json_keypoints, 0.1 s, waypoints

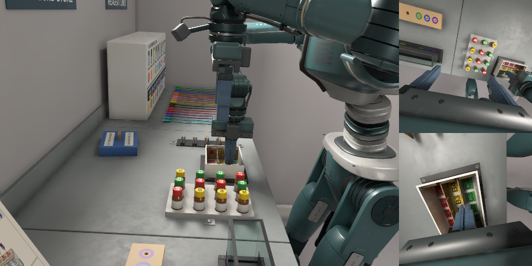R 328 4 32, 0 -1 -100, -100 0 0, 1. L 376 272 255, 0 0 -100, 0 -100 0, 110. Base. Camera 414 942 426, 0 -95 -32, -100 -2 5
{"right": {"points": [327.5, 4.3, 152.5, 338.4, 3.7, 32.5, 317.6, 3.6, 32.5]}, "left": {"points": [375.5, 272.1, 374.9, 375.7, 207.1, 255.0, 375.5, 337.1, 254.9]}, "base": [0.0, 0.0, 0.000]}

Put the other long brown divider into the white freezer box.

{"right": {"points": [328.5, 4.7, 151.5, 344.3, 3.8, 31.4, 311.7, 3.5, 31.6]}, "left": {"points": [375.7, 271.5, 375.3, 375.8, 206.5, 255.3, 375.6, 336.5, 255.3]}, "base": [-0.1, 0.0, 0.000]}
